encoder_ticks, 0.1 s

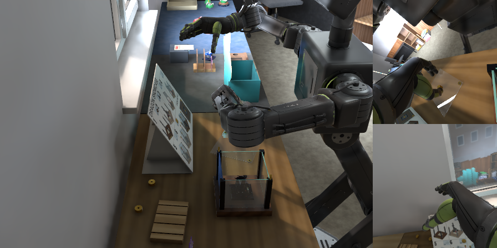R joints 95 59 -68 139 -140 67 -56, 455 -93 1278, 50 72 -47, 86 -37 35, 96, tips 15 -12 123, 21 106 124, 4 106 125, -13 107 122, -28 104 102. L joints 89 22 -104 109 126 -51 -78, 280 -51 957, -1 -19 -98, 80 59 -12, 43, tips 15 -18 124, 23 -76 126, 7 -75 125, -10 -40 66, -21 -39 60. Torso joints 458. Camera 480 1144 1754, 1 -84 -54, -100 0 -2
3130,2718,1279,3634,455,2809,1410,96,15,-12,123,21,106,124,4,106,125,-13,107,122,-28,104,102,3065,2298,865,3289,3478,1472,1164,43,15,-18,124,23,-76,126,7,-75,125,-10,-40,66,-21,-39,60,458

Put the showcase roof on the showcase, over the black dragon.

3129,2719,1279,3635,455,2808,1410,96,15,-12,123,21,106,124,4,106,125,-13,107,122,-28,104,102,3067,2194,810,3212,3451,1548,1270,43,15,-17,124,23,-76,126,7,-75,125,-10,-40,66,-21,-39,60,458
